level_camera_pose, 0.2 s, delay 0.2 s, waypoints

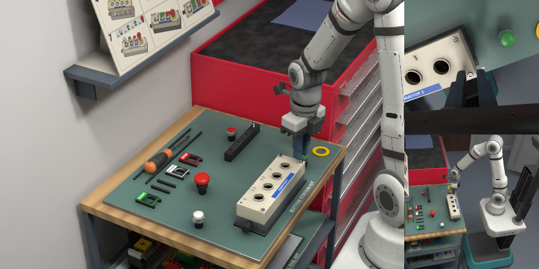R 219 896 1295, -1 100 2, 74 -1 67, 14. Base. Camera 1799, -2 54 84, 100 3 0
R555724574499600502574499567014 B500500500

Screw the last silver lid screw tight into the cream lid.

R547725591500600501511499599022
